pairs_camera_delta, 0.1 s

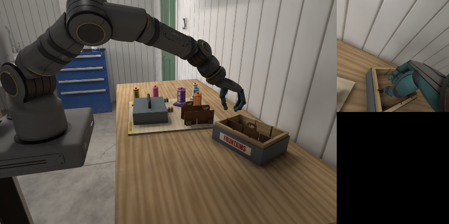R 212 -17 690, 9 86 50, 97 3 -22, 18, tips 13 24 105, 18 54 105, 3 55 105. Base. Camera 370, -1 -92 -39

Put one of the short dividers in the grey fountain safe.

position x=-25 y=-16 z=+31 rotation rx=+4.0 ry=+24.5 rz=+7.3 grip=+1 thumb thumb_x=+0 thumb_y=+0 thumb_z=+0 index index_x=+0 index_y=+0 index_z=+0 middle middle_x=+0 middle_y=+0 middle_z=+0 | base forward=+0 left=+0 turn_left=+0.0
